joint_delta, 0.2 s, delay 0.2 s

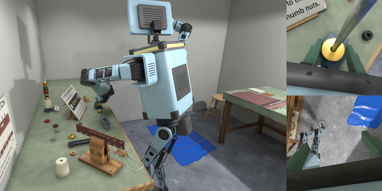R joints 20 131 20 96 135 -105 18, 326 -427 543, 0 0 -100, 0 -100 0, 110. L joints 95 18 -118 93 23 -60 -76, 563 61 42, 71 -6 -70, -10 -100 -1, 49. Torso joints 483. Base. Camera -532 1085 625, 50 -80 -33, -84 -54 2

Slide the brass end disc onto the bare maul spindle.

L496500499496495502502517 B500500500
